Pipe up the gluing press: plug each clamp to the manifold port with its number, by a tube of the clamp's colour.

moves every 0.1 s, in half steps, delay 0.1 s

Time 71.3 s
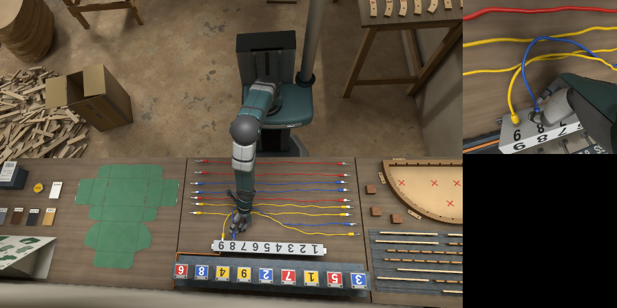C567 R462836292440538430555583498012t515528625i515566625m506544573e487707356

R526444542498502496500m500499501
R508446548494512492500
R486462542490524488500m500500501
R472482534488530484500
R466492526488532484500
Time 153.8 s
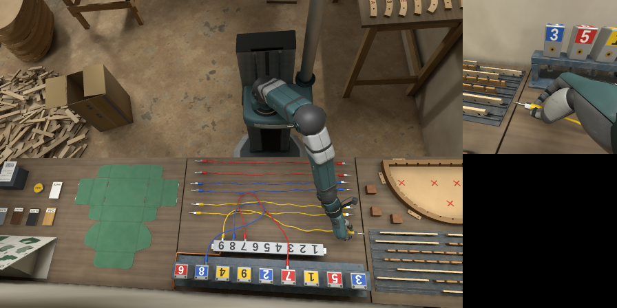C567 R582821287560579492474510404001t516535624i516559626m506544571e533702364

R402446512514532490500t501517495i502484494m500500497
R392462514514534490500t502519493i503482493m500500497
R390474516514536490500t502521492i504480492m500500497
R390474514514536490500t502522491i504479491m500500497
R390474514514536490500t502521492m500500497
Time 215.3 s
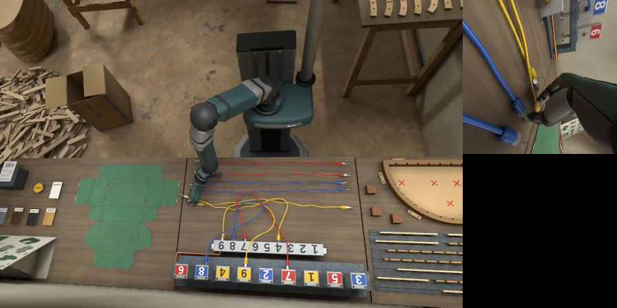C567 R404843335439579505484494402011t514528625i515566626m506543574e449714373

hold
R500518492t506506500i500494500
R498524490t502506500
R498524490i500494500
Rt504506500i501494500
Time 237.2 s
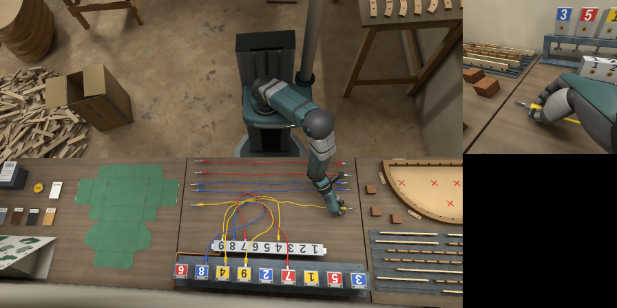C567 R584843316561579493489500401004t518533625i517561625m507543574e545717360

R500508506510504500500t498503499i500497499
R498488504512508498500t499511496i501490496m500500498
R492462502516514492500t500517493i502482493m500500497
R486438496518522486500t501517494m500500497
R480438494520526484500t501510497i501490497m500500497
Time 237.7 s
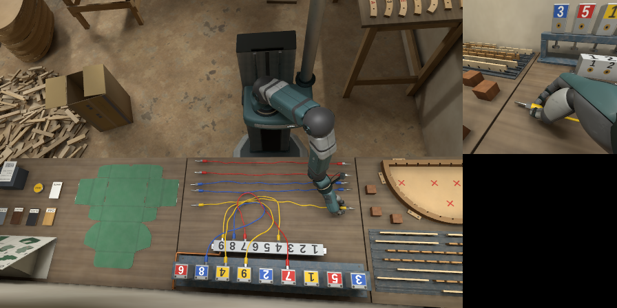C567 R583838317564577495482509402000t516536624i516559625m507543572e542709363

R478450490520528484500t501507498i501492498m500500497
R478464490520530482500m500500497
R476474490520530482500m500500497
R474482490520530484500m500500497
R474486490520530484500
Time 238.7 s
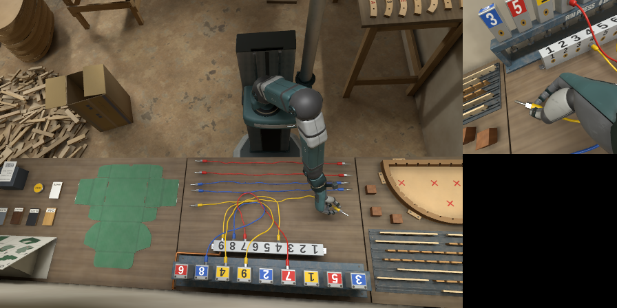C567 R571824311578559480445550433001t516535624i516560625m507544564e532697369

R472492490516534484500
R470494488516534484500
R468496488516534486500
R466500488516534486500
R464502486514534486500
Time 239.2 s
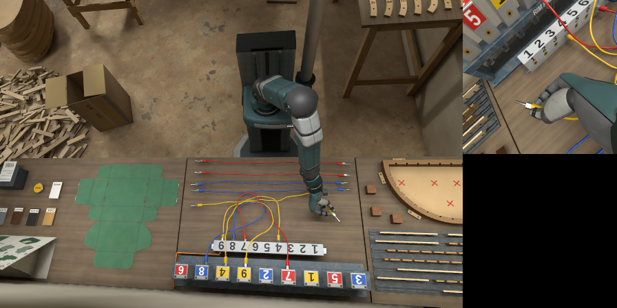C567 R564822308578551464437566459002t516535624i516560625m507545563e528695369

R460506484514534486500
R458512482514534488500
R454520480512536488500
R452526478512536488500
R454534474510532490500
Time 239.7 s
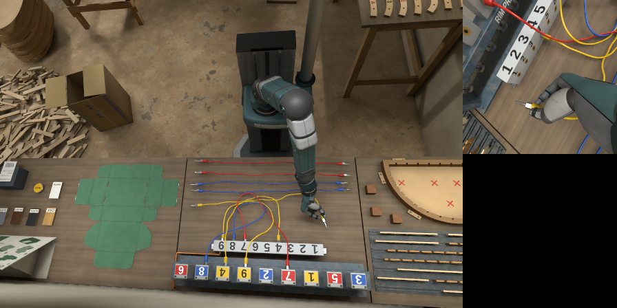C567 R554825303570547447438577487002t516535624i516560625m507545563e525697366

R462538468508528492500
R474542466504520494500
R484542468502512498500
R492536474
R496524482
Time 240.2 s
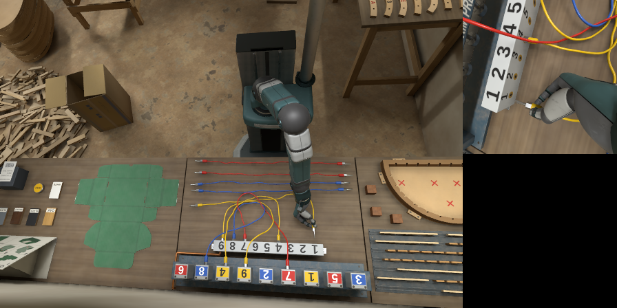C567 R547835295563547437442581502002t516535624i516560625m507545563e524706358

R498512492
hold
R498500500
hold
hold
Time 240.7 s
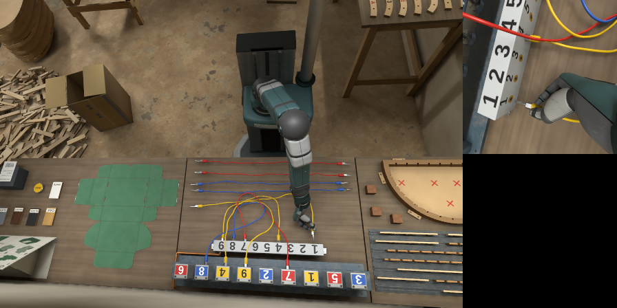C567 R546837293562547437442581502002t516535624i516560625m507545563e524707356

hold
R500502494500502500500t501510497i502489496
R498502488t501511496
R498502486t501513496i502487496
R498500488
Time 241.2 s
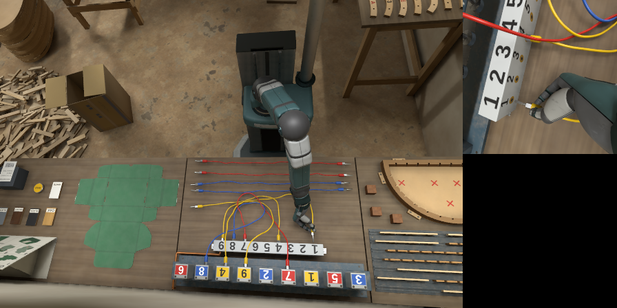C567 R546837292562547437442581503001t516536624i516559625m507545563e524708356

R498500490500502500500
R498502492
R500498494
R502494494
R502494490
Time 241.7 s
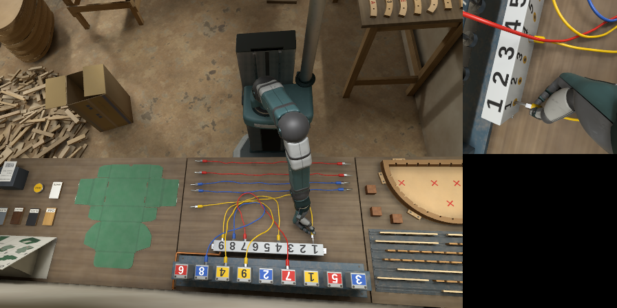C567 R546837289562547436442581503001t516536624i516559626m507545563e524708355

R500498488
R498498488
R500498490
R500496488t502513496i503485495
R502498484t502516494i503482493
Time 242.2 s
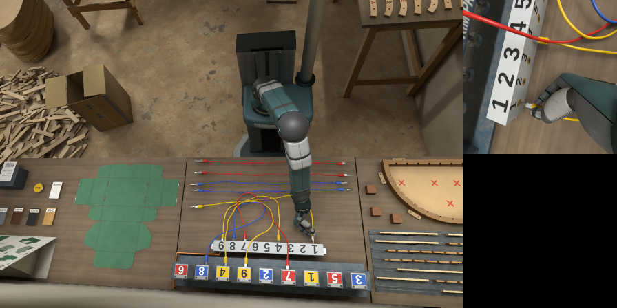C567 R546837287561547437442581504001t516536624i516560626m507545563e523709355

R500498482t503519493i504480492
R500500484t503521492i504477490
R500498488500502500500t503524490i504475488
R500496486t504526488i503472486
hold
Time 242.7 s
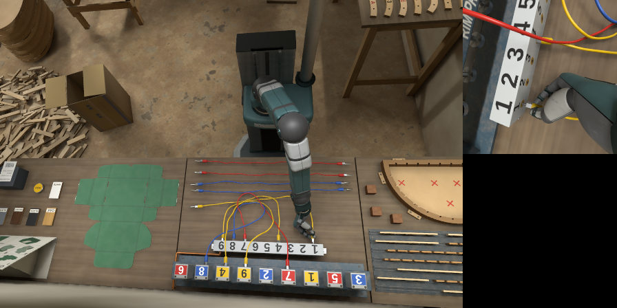C567 R546837285561548436442581505000t515536624i518559625m507545563e523709355

R502498488i503473487
R502500492
R502500496
hold
R502500496
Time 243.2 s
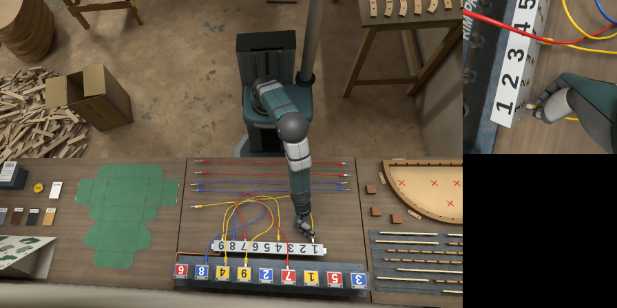C567 R546837285561547436442581504000t515536624i516559625m507545563e523709355

R502500496498500500500t507527488
hold
hold
R500500498t504520492i503480491
Rt501507498i501493498
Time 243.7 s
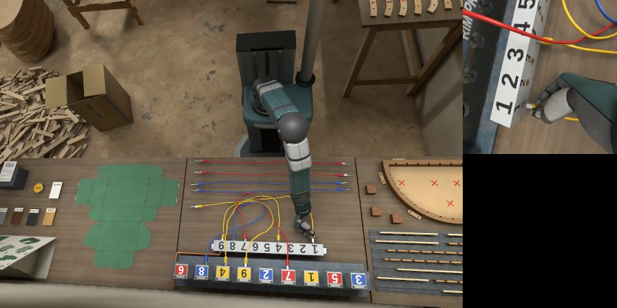C567 R546837285561547436442581504000t515536624i516559625m507545563e523709355

R500500500t500499500i501501500
R500500502500502498500t500497500i500503500
R502502508498504496500t500496500i500504500
R504502516496506494500
R504504524494506492500t500497500m500500501
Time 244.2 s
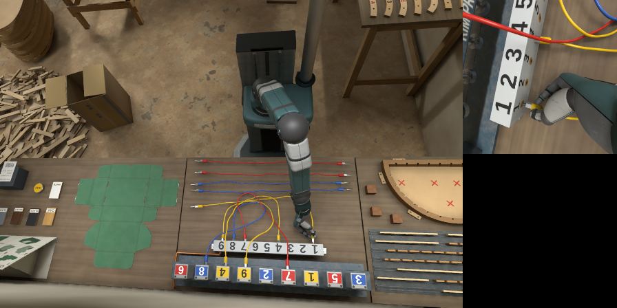C567 R546837287561544434444583504007t515532624i516563625m507545563e524709355

R504504524492508490500m500499505
R504504522494506492500t500498500i499500500m500498507
R504502516496504494500i499500500m499499506
hold
Rm500500502
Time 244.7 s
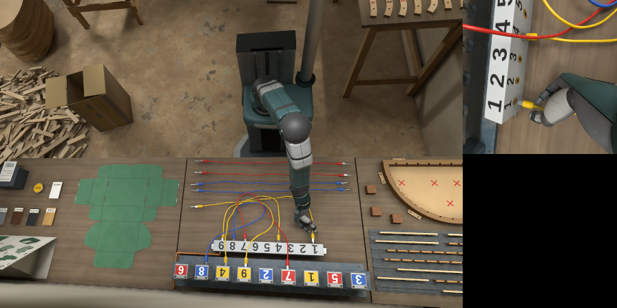C567 R547837291560538429449586503009t515530624i515564625m506543570e525710355

Rm500500502
Rm500500502
R500500502m500500502
Rm500500502
hold
Rm500501502
Rt500504500i500495500
hold
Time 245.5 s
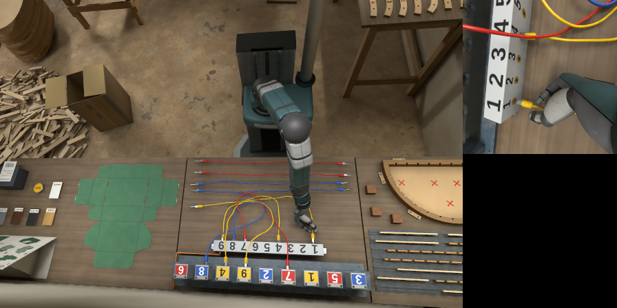C567 R547837291560538429449586503008t515530624i515563626m507543574e525710355

Ri501494500
R500502498t500504500i501494500
Ri501494500
R498500500t500503500i500494500
Rt500504500i501494499
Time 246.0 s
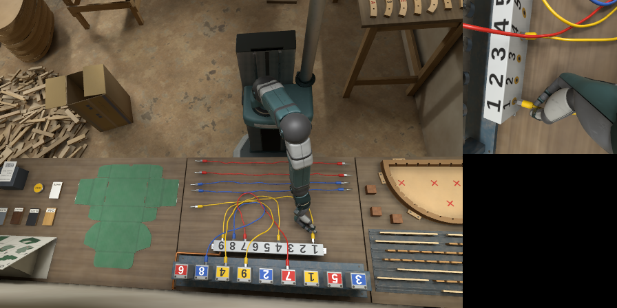C567 R547838291560538429449586503000t515536624i516555626m507544574e525710355

Rt500504500i501493498
Rt500505500i501493498
Rt500503500i500498499
Rt501510497i502488496m500500499
Rt502520492i504478491m500500497
Rt503527488i506470486
Rm500500497
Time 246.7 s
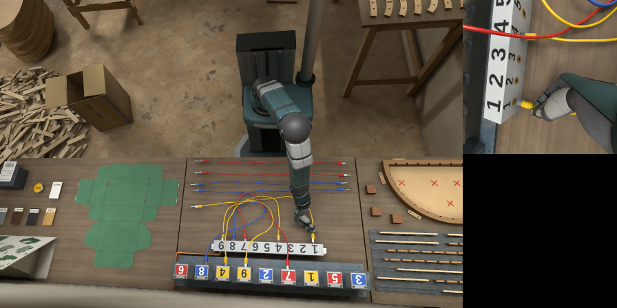C567 R547838291560538429449586503000t515538625i516553626m507544573e525710355

Rm500500497
Rm500500497
Rm500500497
Rm500500497
R502500496m500500497
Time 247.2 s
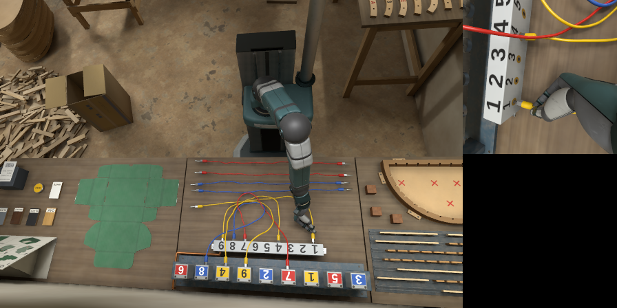C567 R547838291560538429449586503000t515538625i516553626m507544568e525710355

R502498490m500500497
R502496482498502500500m500500497
R502496474
R502494468m500501498
R500496464
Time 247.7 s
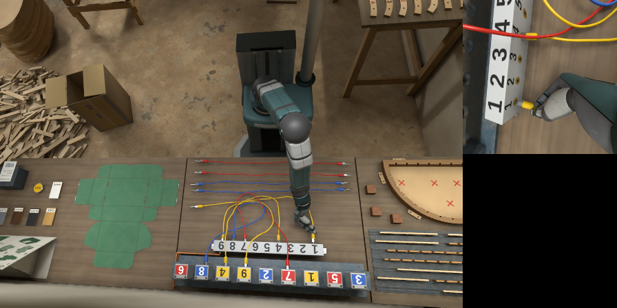C567 R547838290559538429449586503000t515538625i516553626m507544564e525710355

R500496466498502500500
R502494470
R504490470
R502492470
R502494470
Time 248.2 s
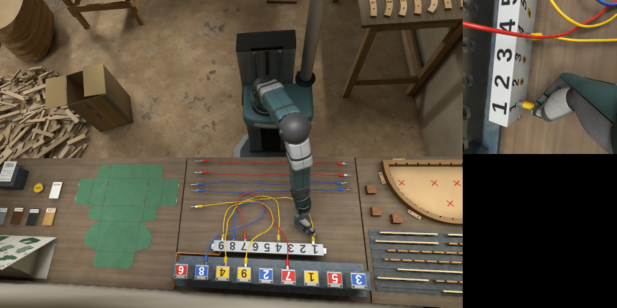C567 R547838287559539429449586505000t515538625i516553626m507545563e524711354

hold
hold
R502496478
R502498486
R502498492496500498500
R500498496
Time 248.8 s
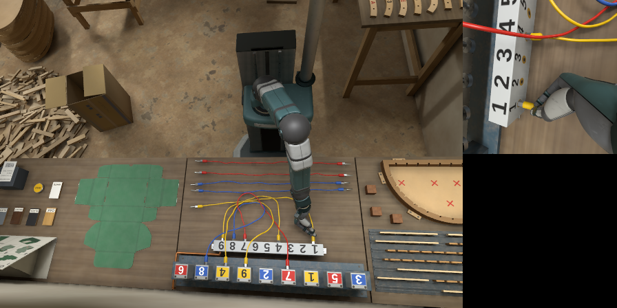C567 R547838288559538429449586504000t515538625i516552626m507545563e524711354

hold
hold
R500498494
Rt502519492i504481491m500499502
Rt501503498i501499498m500500506
Rt500492499i499511499m500499510
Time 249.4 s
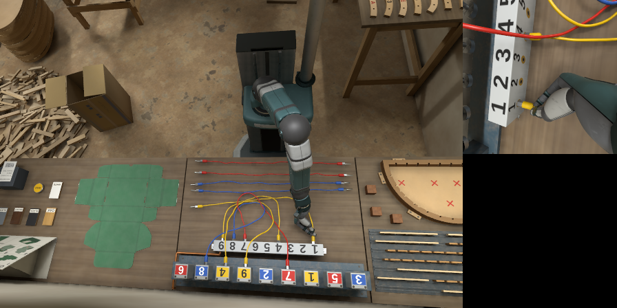C567 R547838288559538429449586503000t515538624i516553626m507544564e525711354

Rt500489500i499513499
R498500496t500488501i498513500
Rt500495500i499507500m500500502
Rt500499500i500501500
hold
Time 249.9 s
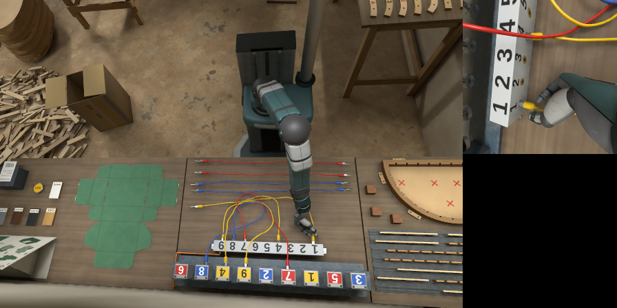C567 R547838287559537428449586503013t515527624i515567625m507544574e525711354

hold
R496496502
R482484508500504500500
R468468520
R470452540498498504500
R486442556496490508500
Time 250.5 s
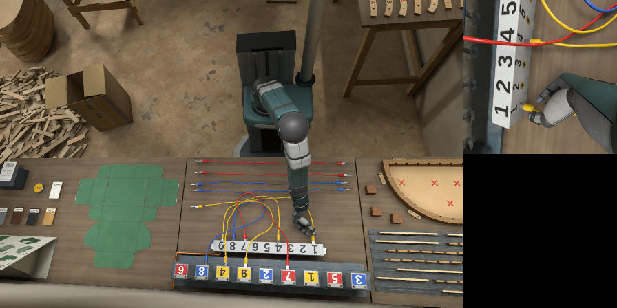C567 R542833290558537427449586504012t515528624i515566625m507544574e522705358

R506454554492478512500
R520474546490470516500
R526488536488466518500
R528492532488466518500
R530494530488466518500
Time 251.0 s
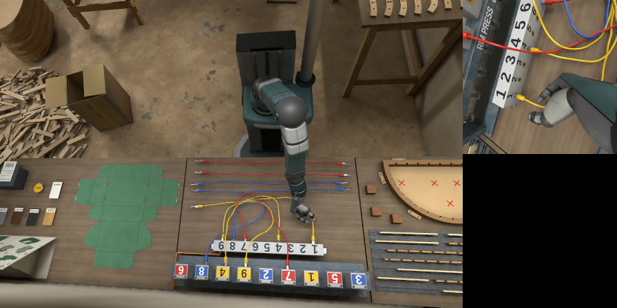C567 R545825302568540438440578484012t515528624i515566625m507544574e522698364

R530496530488466518500
R530496528488466518500
R530496530486466518500
R530494530486466518500
R528494530486466520500
